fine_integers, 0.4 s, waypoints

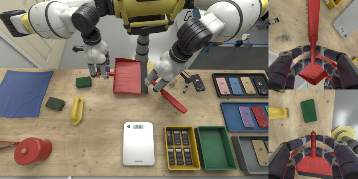R 543 -369 94, 13 -2 -99, -98 13 -14, 15, tips 29 -20 234, 29 21 234, -29 21 234, -29 -20 234. L 683 -67 134, 3 -23 -97, 56 -80 20, 16, tips 29 20 233, 29 -22 234, -29 -21 234, -29 20 233. Camera 989 -240 784, -41 6 -91, 14 99 1
54322,-36934,9427,-20071,22948,-1571,1548,2950,-1996,23358,2948,2112,23410,-2948,2118,23427,-2948,-2004,23373,68321,-6708,13351,27798,8644,-642,1575,2944,1952,23263,2948,-2183,23412,-2948,-2101,23425,-2948,2012,23274

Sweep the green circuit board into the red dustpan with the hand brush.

54634,-35914,9671,-20017,23083,-1604,79,2948,458,22258,2948,-1617,21580,-2948,-1593,21586,-2948,1560,21638,65538,757,13029,29330,4453,-1328,108,2944,-160,22354,2948,1563,21537,-2948,1691,21524,-2948,-1436,21719
